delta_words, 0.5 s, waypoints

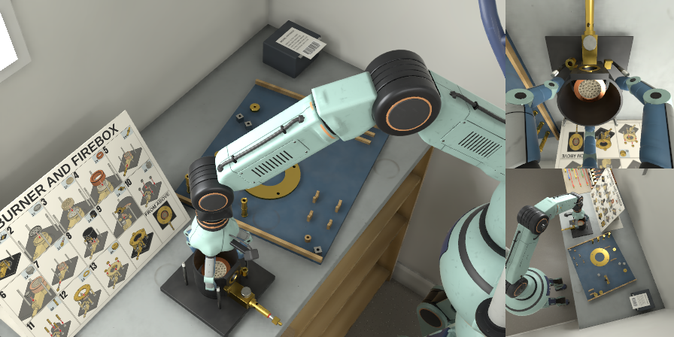R -77 1132 669, -1 100 -1, -93 -1 -38, 86, tips 0 -51 146, 45 25 147, -45 26 147. Base. Camera 1229, 0 78 62, 100 0 0

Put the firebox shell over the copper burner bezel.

R down 12 tipaway 0 close 15t501516498i476487495m521488496 B500500500
